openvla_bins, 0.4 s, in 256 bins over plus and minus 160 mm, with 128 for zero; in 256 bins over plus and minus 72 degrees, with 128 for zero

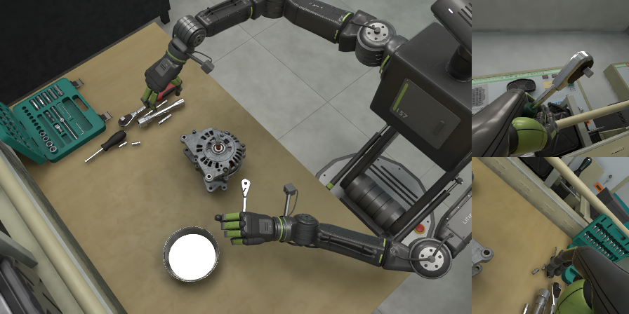R -202 -165 1289, -6 47 88, -78 53 -34, 69, tips 15 5 124, 23 88 125, 6 90 125, -10 40 66, -22 39 60. L -48 163 1100, -95 11 30, 32 24 91, 0, tips 26 -67 106, 21 -44 62, 5 -40 64, -10 -36 59, -18 -33 50. Camera 1968, -1 -47 -88

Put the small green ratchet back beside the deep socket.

166 150 69 107 140 128 97 128 136 128 128 120 128 128 119 128 128 128 128 128 128 128 135 121 125 158 125 127 0 128 128 128 128 128 128 128 128 128 128 128 128 128 128 128
